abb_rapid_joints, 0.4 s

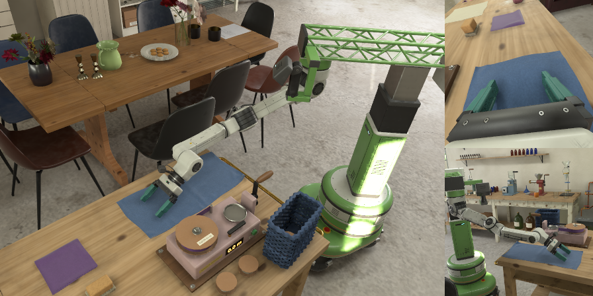R joints -30 73 -48 20 -136 29 2, 968 598 879, 61 59 -53, 70 -72 0, 92. Torso joints 328. Camera 712 1565 1966, 0 -78 -63, -100 -5 5
MoveAbsJ [-30.5,73.2,-48.4,19.7,-135.7,28.8,1.7], vmax, fine, tool0;
g_MoveTo 92.4;
Set_torso [328.2];

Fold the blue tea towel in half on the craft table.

MoveAbsJ [-26.5,73.1,-52.5,29.0,-137.4,35.9,2.9], vmax, fine, tool0;
g_MoveTo 89.4;
